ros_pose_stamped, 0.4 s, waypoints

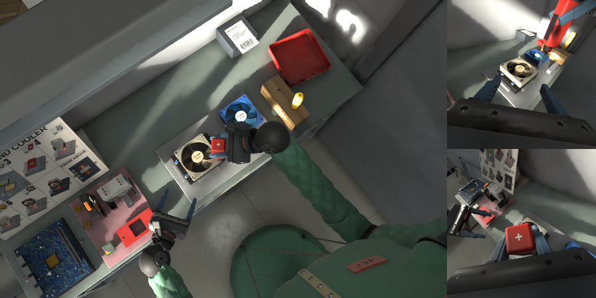R 565 56 1052, 40 62 -67, 84 -54 0, 42. L 498 222 949, 63 -68 -38, -74 -68 0, 81. Base. Camera 330 166 2135, 19 -12 -97, -50 -87 0
right_pose: {position: {x: 0.5647, y: 0.0563, z: 1.0519}, orientation: {x: -0.803, y: -0.438, z: -0.356, w: 0.193}}
right_gripper: {position: 0.0418}
left_pose: {position: {x: 0.4977, y: 0.2219, z: 0.9489}, orientation: {x: 0.760, y: -0.332, z: 0.511, w: 0.225}}
left_gripper: {position: 0.0810}
base: {forward: 0.0000, left: 0.0000, turn_left: 0.000}

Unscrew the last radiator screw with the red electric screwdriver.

right_pose: {position: {x: 0.5643, y: 0.0557, z: 1.0485}, orientation: {x: -0.803, y: -0.437, z: -0.356, w: 0.193}}
right_gripper: {position: 0.0315}
left_pose: {position: {x: 0.4976, y: 0.2218, z: 0.9488}, orientation: {x: 0.760, y: -0.333, z: 0.511, w: 0.225}}
